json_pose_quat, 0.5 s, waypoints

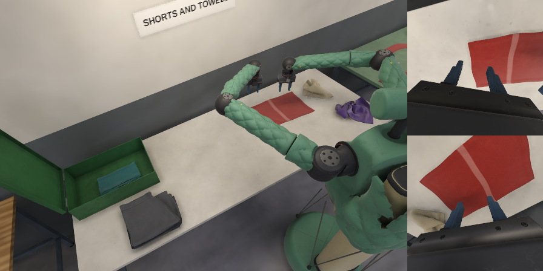R 849 62 192, 0 0 -100, 15 99 0, 54. L 904 277 191, -1 0 -100, -15 -99 0, 54. Base. Camera -415 779 1317, 66 -5 -75, -19 -97 -11
{"right": {"position": [0.849, 0.062, 0.192], "rotation": [0.001, 0.074, 0.997, 0.002], "gripper": 0.054}, "left": {"position": [0.904, 0.277, 0.191], "rotation": [0.000, -0.997, 0.077, 0.003], "gripper": 0.054}, "base": [0.000, 0.000, 0.000]}

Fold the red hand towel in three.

{"right": {"position": [0.781, 0.132, 0.134], "rotation": [0.000, -0.002, 1.000, 0.000], "gripper": 0.051}, "left": {"position": [0.908, 0.279, 0.133], "rotation": [0.001, -1.000, 0.000, 0.003], "gripper": 0.051}, "base": [0.000, -0.001, -0.001]}
